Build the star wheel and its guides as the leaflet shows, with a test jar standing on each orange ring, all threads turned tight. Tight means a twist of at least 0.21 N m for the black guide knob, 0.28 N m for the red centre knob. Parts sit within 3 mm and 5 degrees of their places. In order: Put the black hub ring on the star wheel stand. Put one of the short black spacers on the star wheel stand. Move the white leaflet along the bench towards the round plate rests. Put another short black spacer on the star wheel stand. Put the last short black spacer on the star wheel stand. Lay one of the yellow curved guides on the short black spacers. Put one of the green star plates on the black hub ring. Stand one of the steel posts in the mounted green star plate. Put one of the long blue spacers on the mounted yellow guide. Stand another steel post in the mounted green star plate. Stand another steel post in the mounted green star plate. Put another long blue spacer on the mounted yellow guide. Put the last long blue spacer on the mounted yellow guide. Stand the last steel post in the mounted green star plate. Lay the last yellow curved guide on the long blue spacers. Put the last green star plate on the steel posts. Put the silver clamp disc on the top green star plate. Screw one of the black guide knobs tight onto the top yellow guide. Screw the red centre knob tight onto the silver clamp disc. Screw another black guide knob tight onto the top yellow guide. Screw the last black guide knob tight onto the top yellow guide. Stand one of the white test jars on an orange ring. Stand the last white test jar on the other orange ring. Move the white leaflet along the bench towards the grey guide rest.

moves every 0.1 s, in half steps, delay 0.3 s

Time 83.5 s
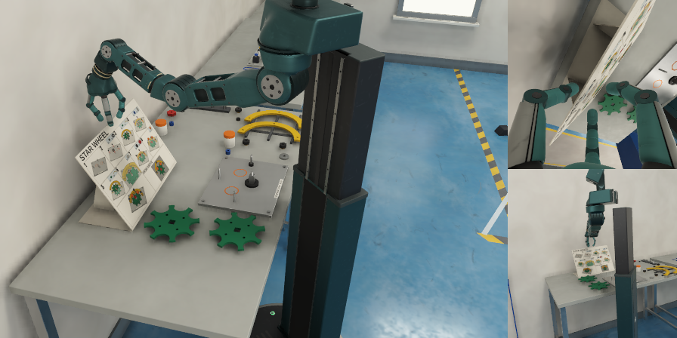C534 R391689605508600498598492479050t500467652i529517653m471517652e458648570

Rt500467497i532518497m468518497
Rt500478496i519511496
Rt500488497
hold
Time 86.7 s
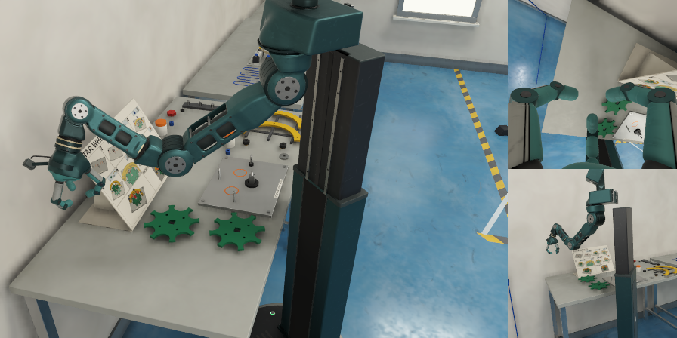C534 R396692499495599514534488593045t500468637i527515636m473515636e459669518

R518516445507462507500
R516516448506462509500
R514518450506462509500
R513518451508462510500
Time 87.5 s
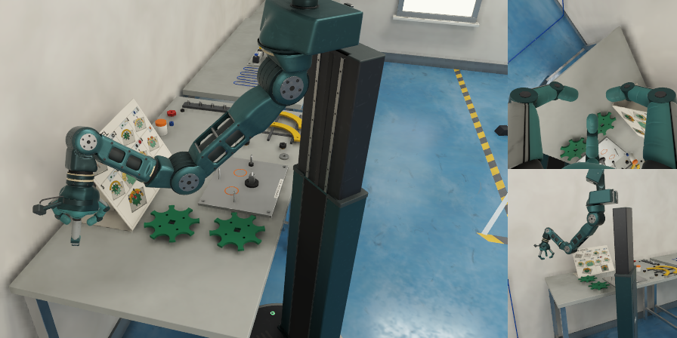C534 R403698476474595516481479596046t500468636i527515636m473515636e466674505

R506516470504470508500
R503508485502484504500
hold
hold
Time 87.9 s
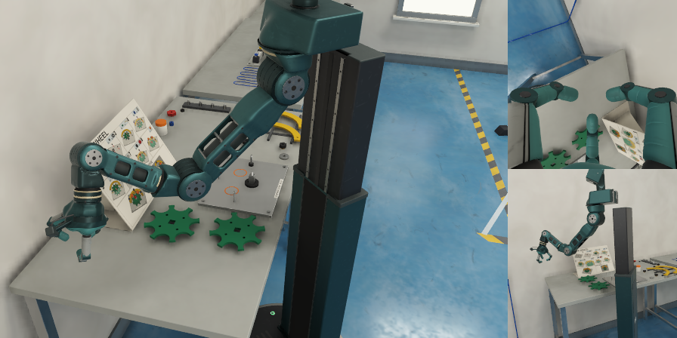C534 R404703467463592512458472586046t500468636i527515636m473515636e470676501

R502508487502486504500
R503518473506470509500
R508522467508462513500
R507520468508462513500
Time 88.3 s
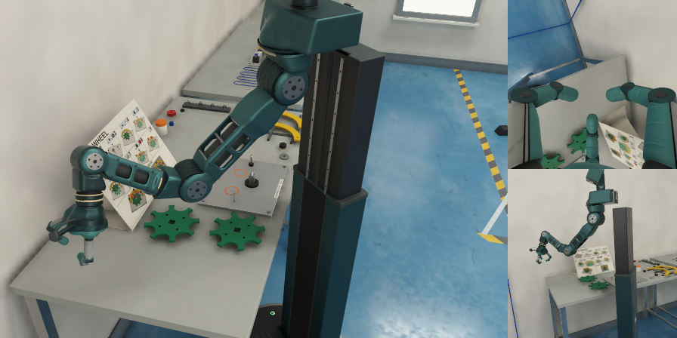C534 R404703466461591511455471584046t500468636i527515636m473515636e471677501

R506520470508464513500
R505520474508464513500
R504520476508462513500
R503518478509462511500
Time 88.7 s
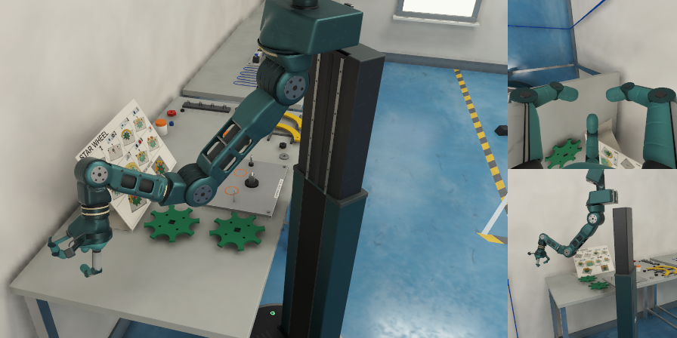C534 R405708459451587504437462568046t500468636i527515636m473515636e474678499

R502518479509464511500
R504518479509464511500
R503518481508462513500
R502518482508462513500
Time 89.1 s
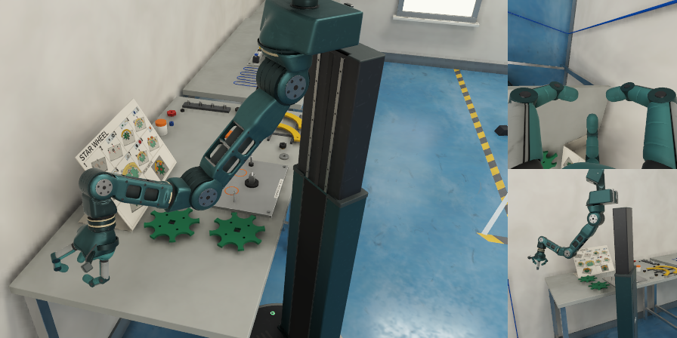C534 R406712454444583496425452546046t500468636i527515636m473515636e476680497

R503518485508464510500
R503516485508464510500
R501516484508462513500
R500516486508462513500
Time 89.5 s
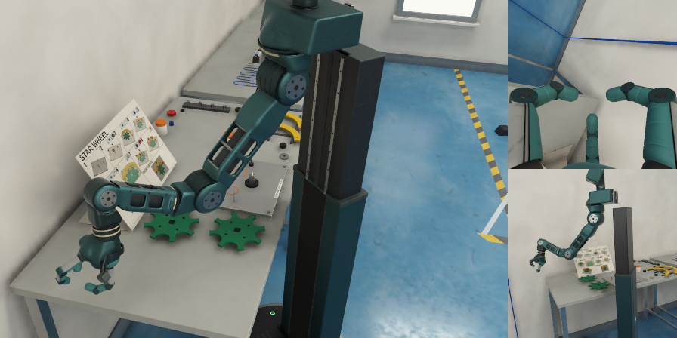C534 R406715449439578485421443521046t500468636i527515636m473515636e479682497

R502516487509464511500
R501514488509464511500
R501514488508462513500
R501514488508462513500
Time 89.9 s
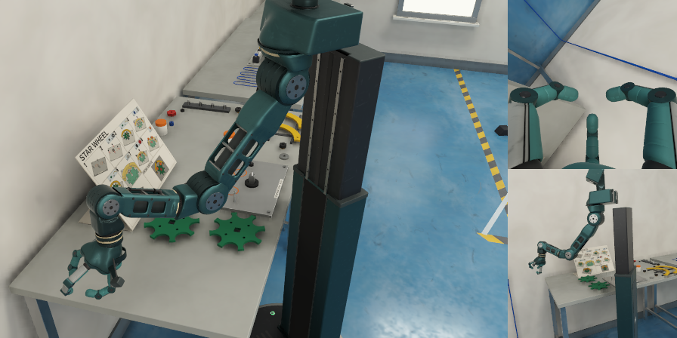C534 R406719446439574472424436496046t500468636i527515636m473515636e480683497

R502514489509464511500
R501512491509464511500
R501512491509462511500
R499512490509462511500
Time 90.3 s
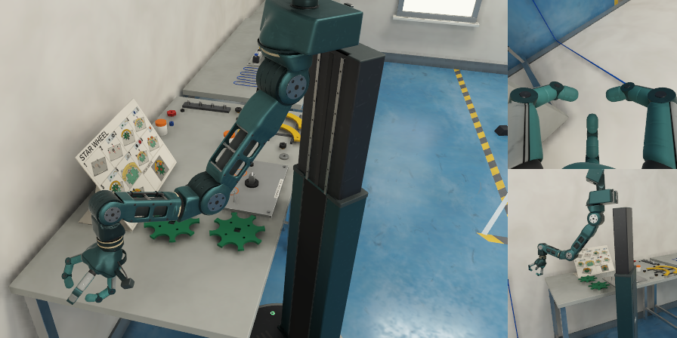C534 R407722443441571461434430472046t500468636i527515636m473515636e481684497

R499510490509464511500
R501510491509464511500
R502510494509464511500
R502510494511464512500
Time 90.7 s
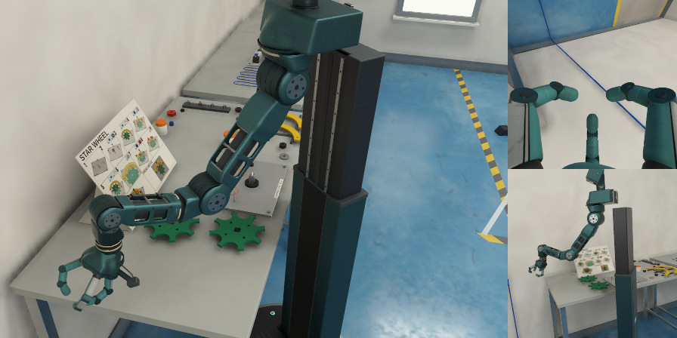C534 R407724440448570450450428451046t500468636i527515636m473515636e482684498

R503508492511462512500
R501506491509462511500
R500506493509464511500
R502506494509464511500
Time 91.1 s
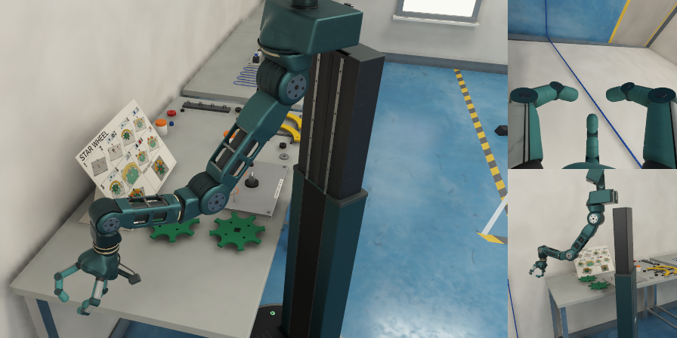C534 R408726439456570443471429436046t500468636i527515636m473515636e481684498

R503504492511464512500
R502504494511466509500
R502502497507478507500
R500502500503492502500
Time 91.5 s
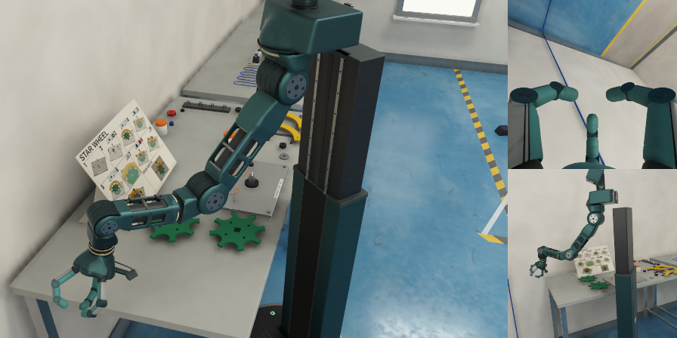C534 R408728437467571437496433426046t500468636i527515636m473515636e481683497

hold
hold
R502502497504486505500
R503504495509470508500
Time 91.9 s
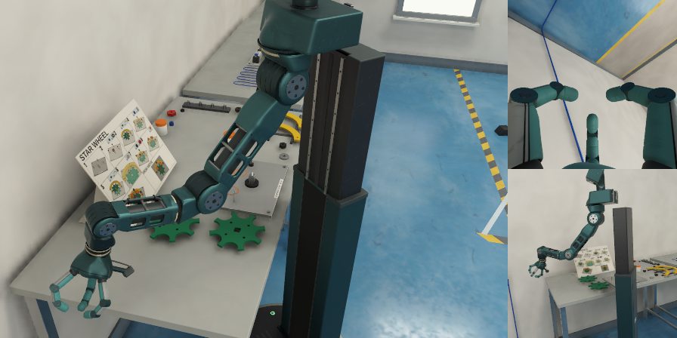C534 R409728436473572437509436423046t500468636i527515636m473515636e480682497

R504504493512464511500
R502502494512464511500
R503502492511464512500
R504502493511464512500
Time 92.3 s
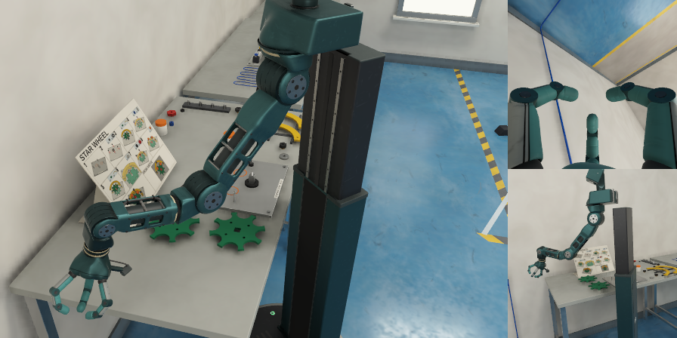C534 R409729436479574436522440423046t500468636i527515636m473515636e479682496

R506502494512464511500
R504500493512464511500
R504500493512464511500
R506500492512464511500
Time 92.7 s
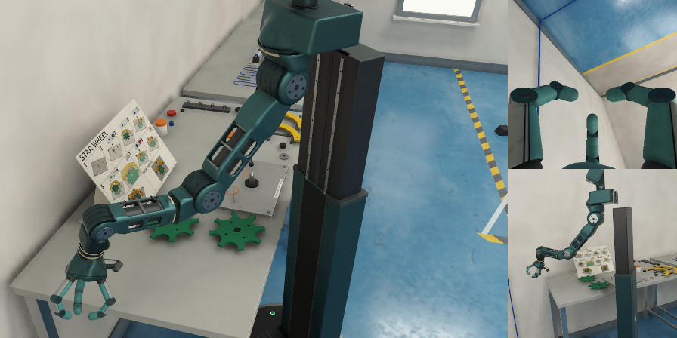C534 R410730434489578439546449427046t500468636i527515636m473515636e479681495

R506502492512464511500
R506502492514464512500
R507500493514464512500
R507498493512464511500
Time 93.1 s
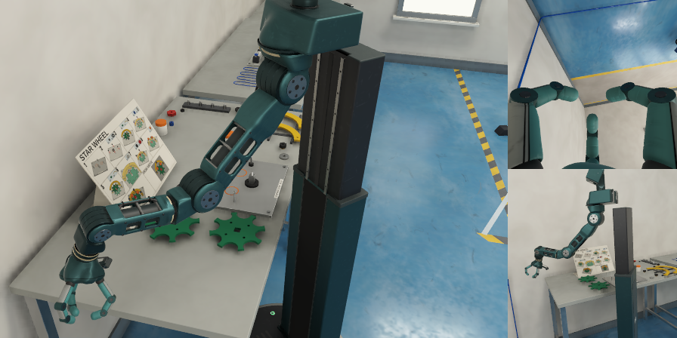C534 R412730433499583444568460438046t500468636i527515636m473515636e478679493

R504500493512464511500
R506500492514464512500
R507500493514464512500
R508498491514464512500
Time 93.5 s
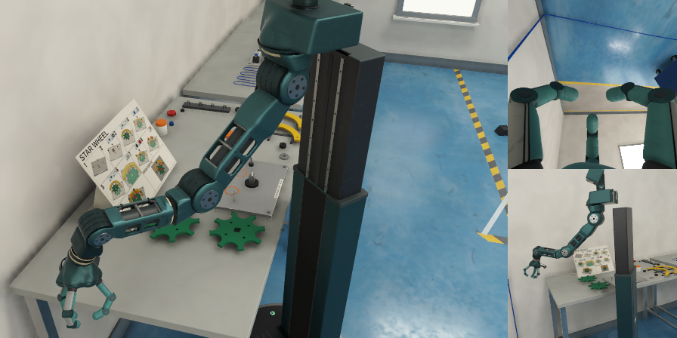C534 R413730432506588453585471456046t500468636i527515636m473515636e477677491

R507500493514466512500
R507500490514466512500
R507500490514464512500
R508498491514464512500
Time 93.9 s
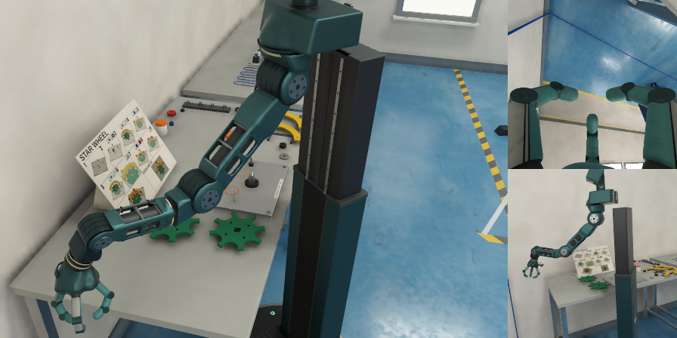C534 R415730430509593465596482477046t500468636i527515636m473515636e477676489

R510500492514464512500
R508500491515466510500
R508502491515466510500
R508500491514464512500
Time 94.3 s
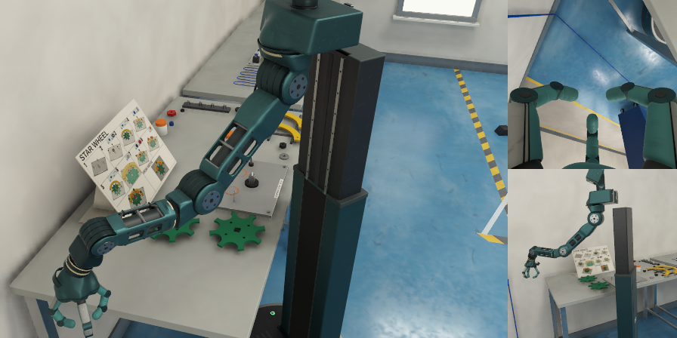C534 R416730429508597477600492501046t500468636i527515636m473515636e478675486

R508500491512466511500
R506500492511470509500
R504500493509476508500
R503500495508480506500
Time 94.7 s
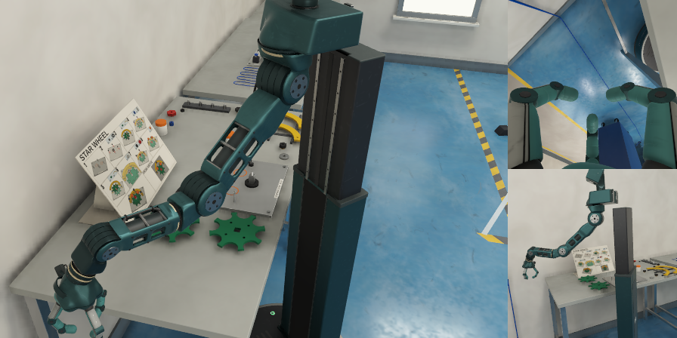C534 R418731427505599490596498527046t500468636i527515636m473515636e480674484

R502500497505488503500
hold
hold
hold
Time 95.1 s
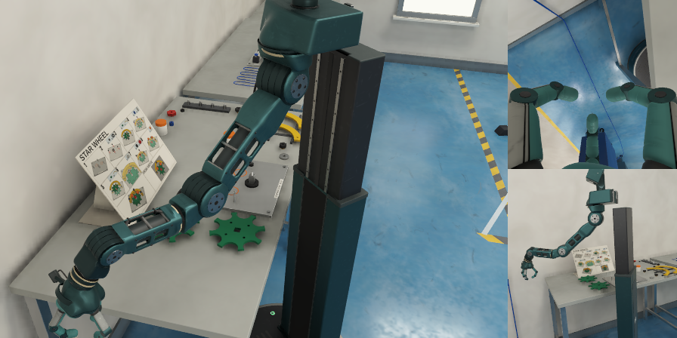C534 R419731426501600497591500542046t500468636i527515636m473515636e481674483

B498500500
B493500500
B485500500
B476500500
B468500501
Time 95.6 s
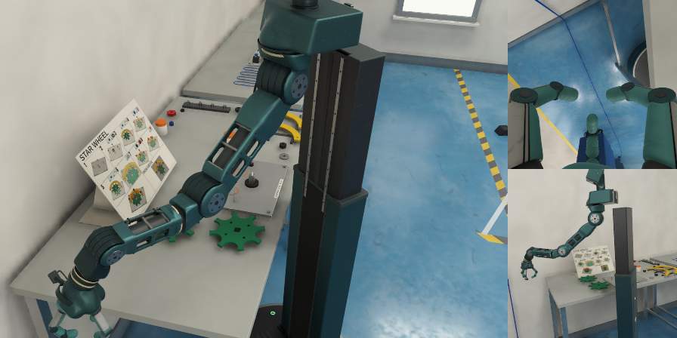C534 R419731426501600497590501543046t500468636i527515636m473515636e481674483

B461500501
B454500501
B448500501
B442500501
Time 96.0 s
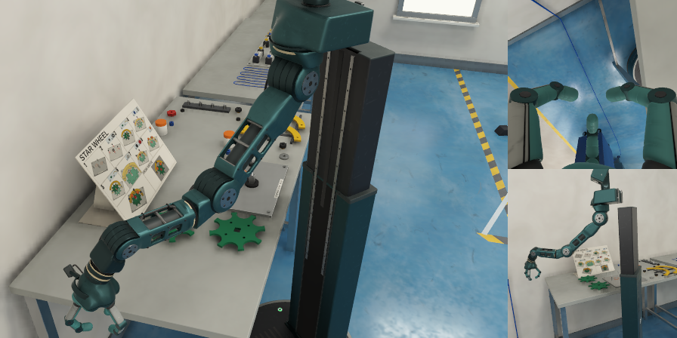C534 R427731433501600497591501542046t500468636i527515636m473515636e488674488

B437500500
B433500499
B431500499
B428500499
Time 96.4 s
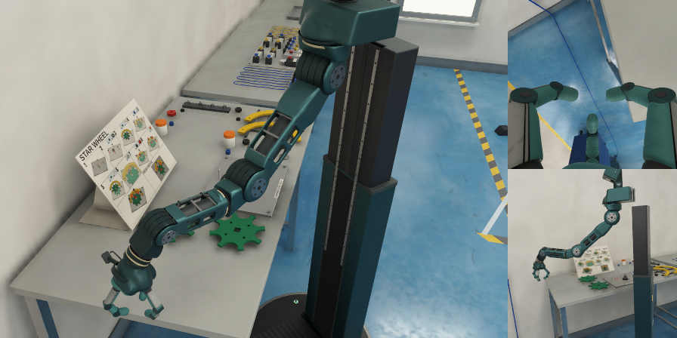C534 R447731444501600497591501543046t500468636i527515636m473515636e506674499

B426500499
B426500498
B427500498
B429500499
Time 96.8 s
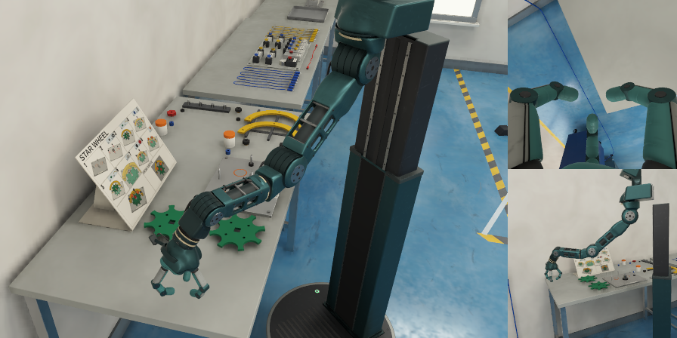C534 R472731461501600497591501542046t500468636i527515636m473515636e531674515

B431500499
B434500499
B438500499
B443500499
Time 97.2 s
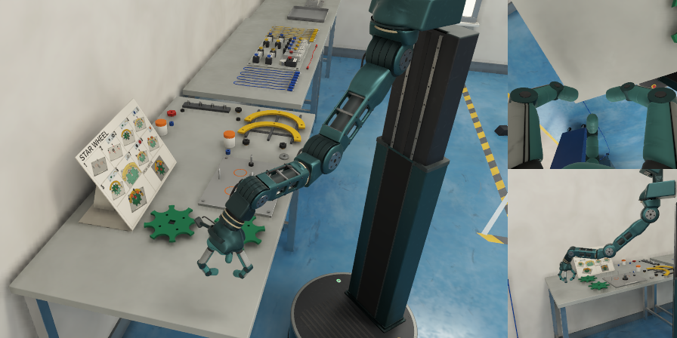C534 R497730478500600497591501542046t500468636i527515636m473515636e557674531

B450500499
B456500499
B463500499
B470500499
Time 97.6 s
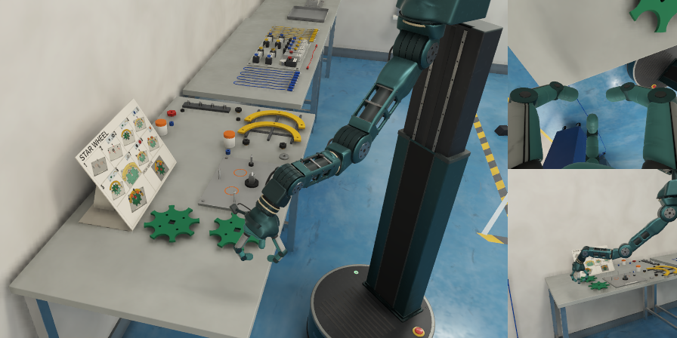C534 R519730491500600497591501542046t500468636i527515636m473515636e579674545

B478500500
B486500500
hold
B499500494
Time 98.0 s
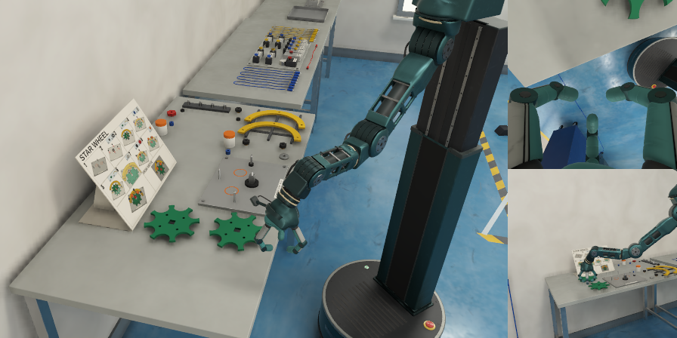C534 R531730499500600497591501541046t500468636i527515636m473515636e593674554

B501500484
B500500472
R498498503 B500500462
B499500452
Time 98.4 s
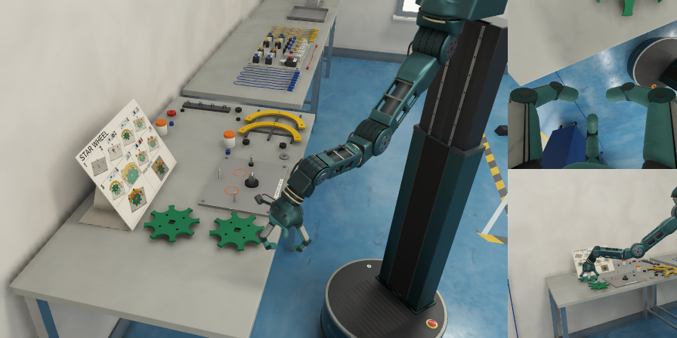C534 R532731501500600497591501541046t500468636i527515636m473515636e596674556

R499498504 B500500444
B500500436
B500500430
B499500424
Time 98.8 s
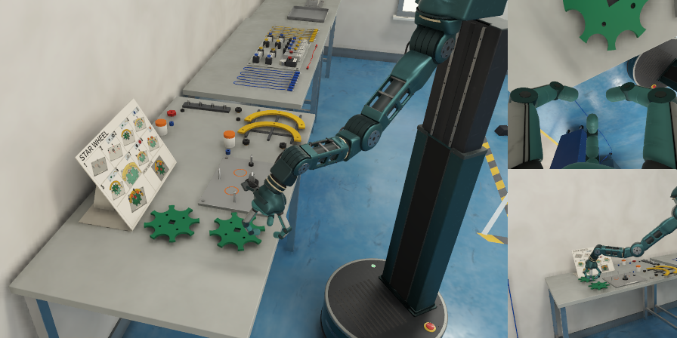C534 R520730517500600497595501530046t500468636i527515636m473515636e590674563

R501500503 B500500421
B500500418
R501498503 B500500417
B499500418
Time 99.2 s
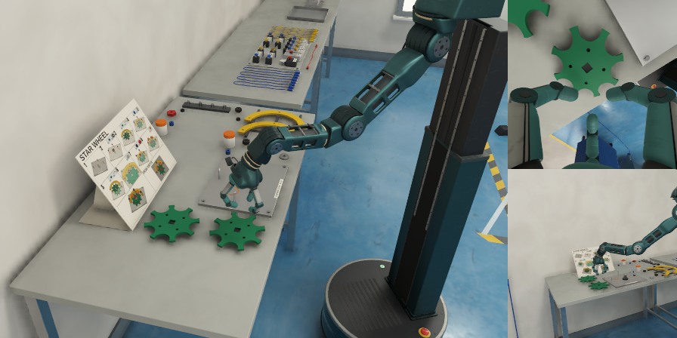C534 R503731548500600497600501509046t500468636i527515636m473515636e582674578

B500500420
B500500424
B500500429
B499500435
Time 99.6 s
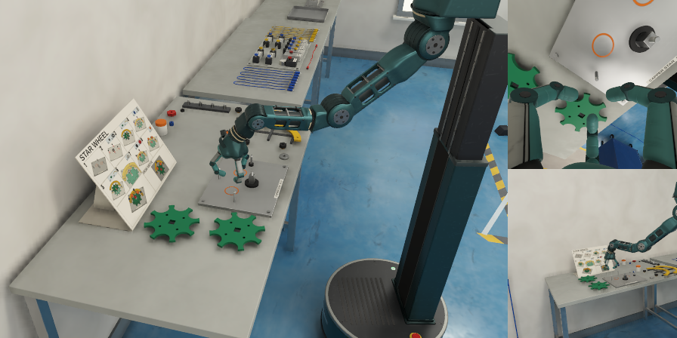C534 R492731588499600497599501485046t500468636i527515636m473515636e576674598

R501500498 B500500443
B500500452
R499500497 B500500462
R498500496 B500500472
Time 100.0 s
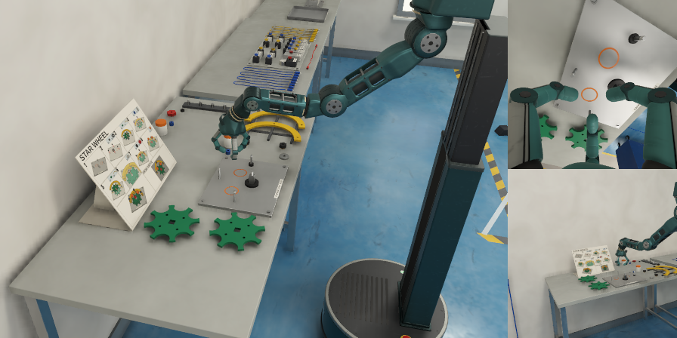C534 R491731623498600497594501466046t500468636i527515636m473515636e575674616

B500500483
R501500496 B501500492
B505500496
B513500494
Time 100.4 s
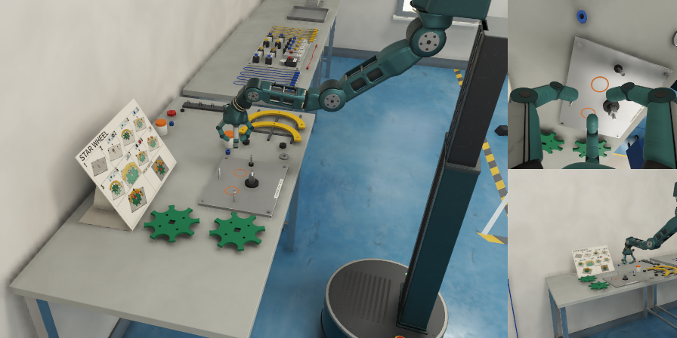C534 R493731640498600497590501456046t500468636i527515636m473515636e576674626

B523500489
B533499483
B541499478
R494504506 B549499474
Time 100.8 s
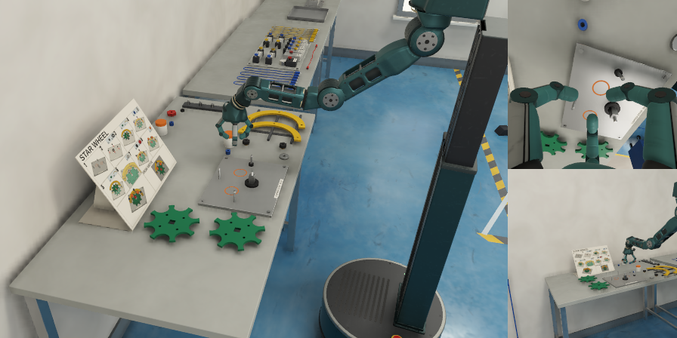C534 R491730643497600498589501455046t500468636i527515636m473515636e574674628

B555498472
B561498468
B565498467
B569498466
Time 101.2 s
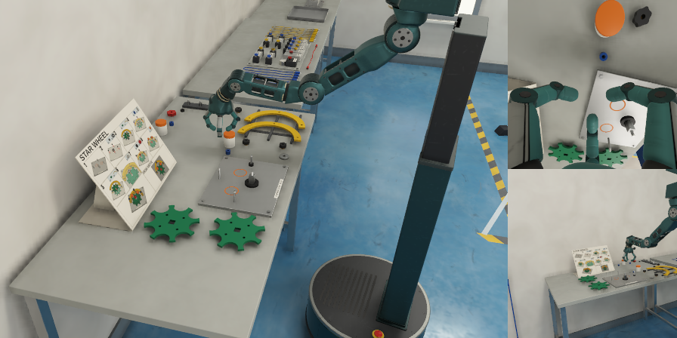C534 R476730661498600498586501449046t500468636i527515636m473515636e560674639

R498502503 B571497463
B572497463
B572497464
B570498466
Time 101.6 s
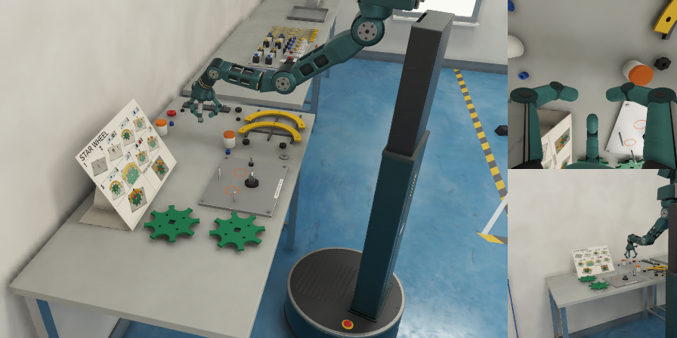C534 R456730689497600498580501440046t500468636i527515636m473515636e538674658

B567498467
B563498468
B558498470
B552498474
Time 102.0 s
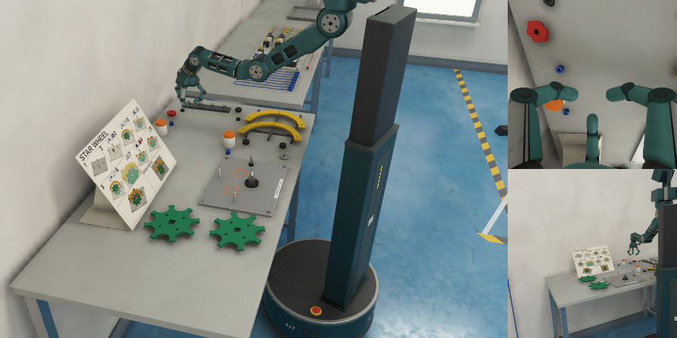C534 R437731723497600498574501432046t500468636i527515636m473515636e515674683

B545499478
B536499482
R502496494 B527499486
B518499491
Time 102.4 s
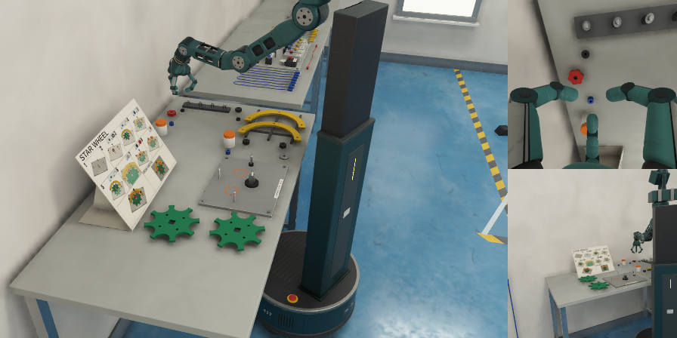C534 R426731750497600498567501426046t500468636i527515636m473515636e499674705

R503496495 B509500497
hold
hold
hold
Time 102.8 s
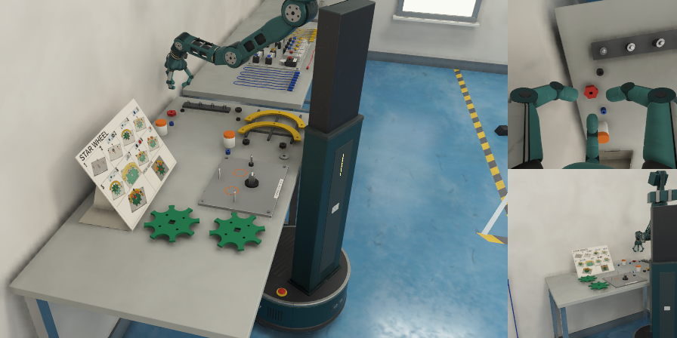C534 R421731762497600498565500424046t500468636i527515636m473515636e492674716

hold
hold
hold
hold
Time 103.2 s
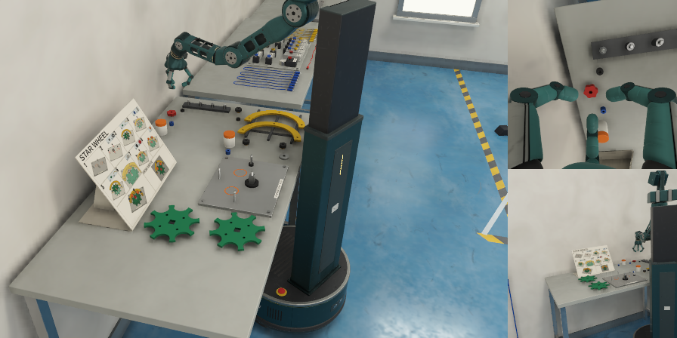C534 R421730761497600499565501424046t500468636i527515636m473515636e491674716

hold
hold
R500506500e500506500
R500520500e500520500
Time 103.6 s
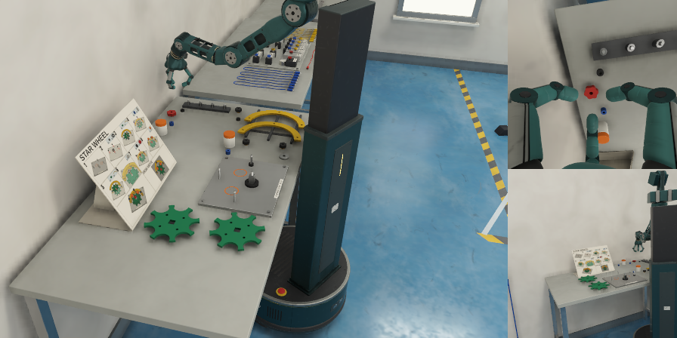C534 R421731762497600499565501424046t500468636i527515636m473515636e491674716

R500536500e500534500
R500550500e500542500
R500554500e500544500
R500548500e500544500
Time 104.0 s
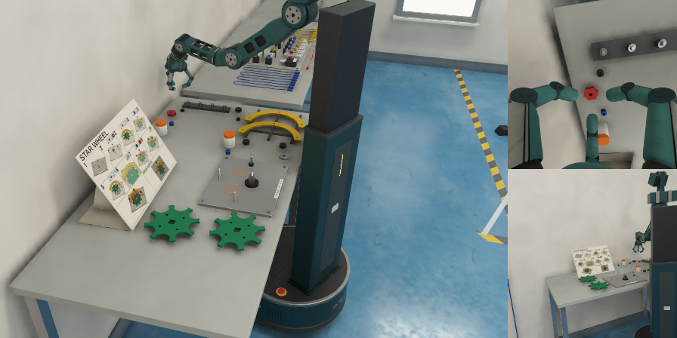C534 R421733762497600499565501424046t500468636i527515636m473515636e492675716

R500542500e500544500
R500540500e500542500
R500536500e500542500
R500522500e500536500
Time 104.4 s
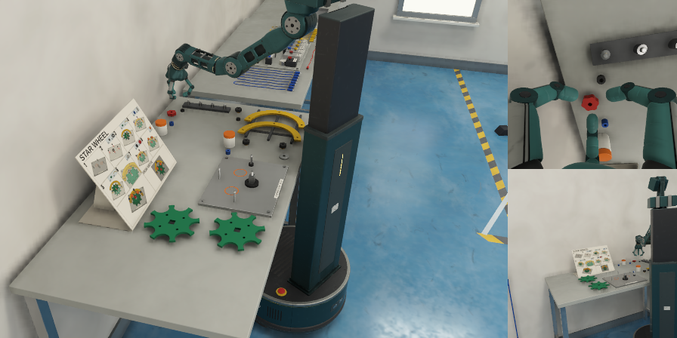C534 R421744762497600499565501424046t500468636i527515636m473515636e492684716

hold
hold
hold
hold
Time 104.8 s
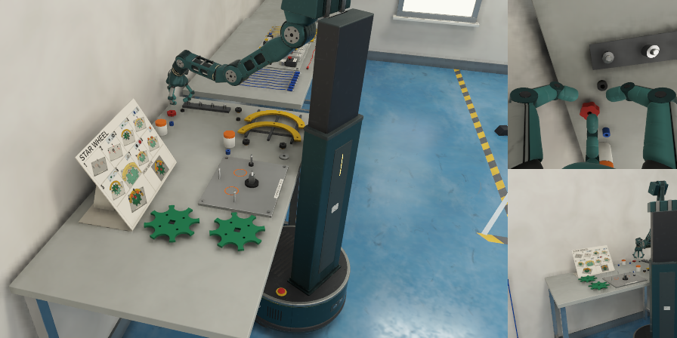C534 R421750762497600499565501424046t500468636i527515636m473515636e492693716

hold
R514496500501492498500
R529494500503486495500
R527514499502488494500
R516534498499492497500
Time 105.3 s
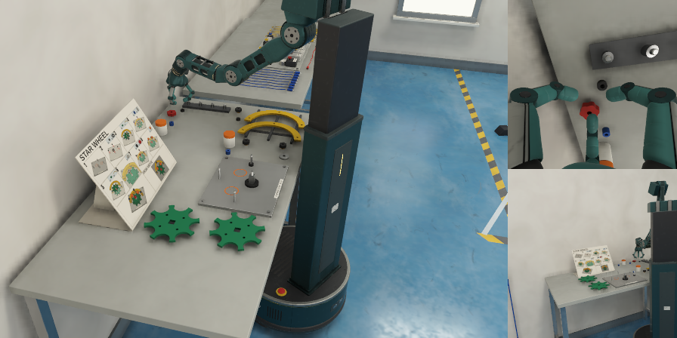C534 R421750762497600499565501424046t500468636i527515636m473515636e492693716

R506530499
R502514501
hold
hold
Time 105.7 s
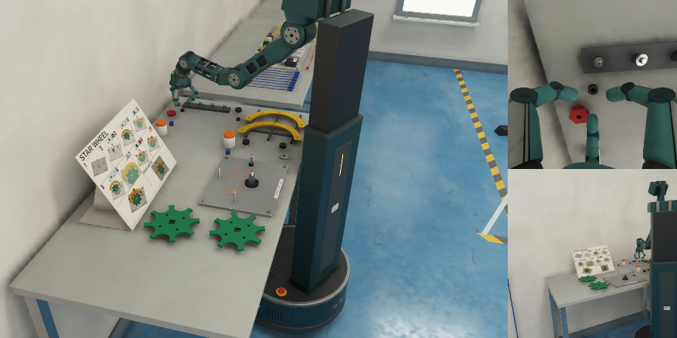C534 R426753762500600500571500429046t500468636i527515636m473515636e495697716

R499516497t500502500i498499500m502499500
R499534497t500504500i496498500m504498500
R499540497
R499530497t500505500i496498500m504498500
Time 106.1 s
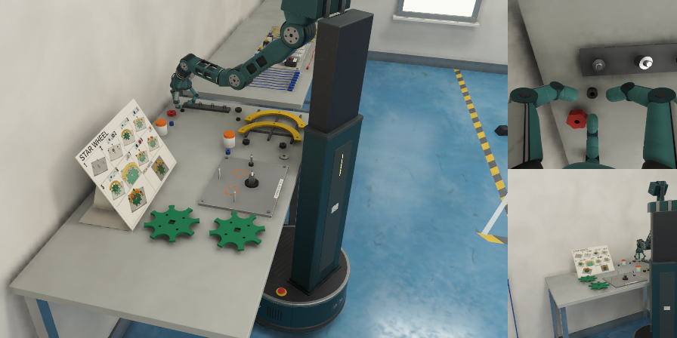C534 R426754762500600499571500430046t500468636i527515636m473515636e495697716

R499518497t500504500i496498500m504498500
Rt500504500i496498500m504498500
Rt500503500i496498500m504498500
Rt500503500i496498500m504498500
